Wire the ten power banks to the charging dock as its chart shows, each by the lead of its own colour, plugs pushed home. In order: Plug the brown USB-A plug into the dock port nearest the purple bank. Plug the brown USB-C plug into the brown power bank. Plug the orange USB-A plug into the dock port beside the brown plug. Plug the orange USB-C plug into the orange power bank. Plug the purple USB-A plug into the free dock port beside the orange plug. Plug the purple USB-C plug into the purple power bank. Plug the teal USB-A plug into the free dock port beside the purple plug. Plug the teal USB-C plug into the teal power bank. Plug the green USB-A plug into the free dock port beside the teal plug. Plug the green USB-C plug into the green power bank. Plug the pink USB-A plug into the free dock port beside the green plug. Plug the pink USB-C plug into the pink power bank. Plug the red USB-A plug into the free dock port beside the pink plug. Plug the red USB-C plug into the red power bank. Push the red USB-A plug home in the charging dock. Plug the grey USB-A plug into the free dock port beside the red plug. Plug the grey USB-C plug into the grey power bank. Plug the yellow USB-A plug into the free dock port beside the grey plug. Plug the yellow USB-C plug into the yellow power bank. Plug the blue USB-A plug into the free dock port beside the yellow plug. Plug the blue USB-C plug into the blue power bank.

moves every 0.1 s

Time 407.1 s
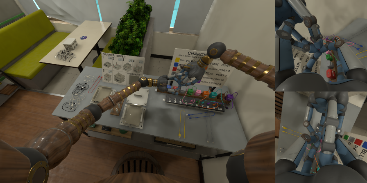C554 R577650378469595504559515579006t500488679i513500680m500513679r485500680e657581287 L577656377600500490490500400000t500508662i615500677m500491662r385500677e429648315 E500554

Rt500507496i487500493m500489494r512501493 Lt500501500m500501500
L498499499m500499500
Rt500507496m500489494 Lt500502500m500498500
Lt500502499m500498499
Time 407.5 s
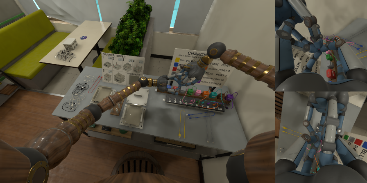C554 R577650377469595504559515579004t500489678i512501680m499512679r485499679e657581287 L577656377600500490490500400001t500510663i615500677m499489663r385500677e429648315 E500554

Rr512501494 Lt500503499m500497499
Lt500509500i513500494m501491499r487500493
Lt500515501i517500491m501485500r483500491
Lt500517501i517500490m500483501r479500487
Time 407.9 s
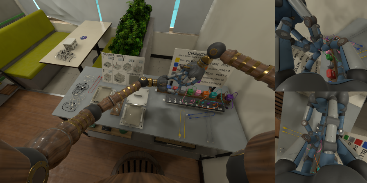C554 R577650377469595504559515579003t500489678i512501679m498511679r485498679e657581287 L577656377600500490490500400018t500519662i625500673m500482662r375500673e429648315 E500554

Li515500490m500488501r484500489
Lt500505500i513500491r486500490
Ri487499493m502489494r512502493 Li514500489m500498500r491500493
Rt500508496i486499492m502488493r514502492 L497501499i515500487r494500495
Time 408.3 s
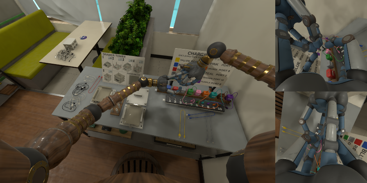C554 R577649378470595504559515579002t500489678i512501679m498511679r485498679e657581287 L577657377600501490490500400040t500530663i633500668m500470663r357500660e429648315 E500554

Rt500509495i484499491m502486492r515502491 L493505499i517500486
Ri484498490m502486491r516502491 L486509500i516500486
Rt500507496i486498492m502488493r514502493 L480511501i513500487
R500499498t500505497i488498493m502490494r511502494 L472510501i505500495
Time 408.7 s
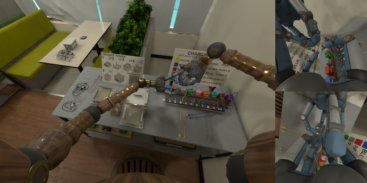C554 R577650377470595504559515579001t500490678i511502679m498511678r486498679e657581287 L572661378600500490490500400040t500530663i649500655m500470663r354500658e427650312 E500554

R503499498 L464506502i498500502e483503492
R511500498 L476505500i496500504e489500497
R521501499499500499500 L502506496i496500504
R535505501498500498500e504495493 L531508491
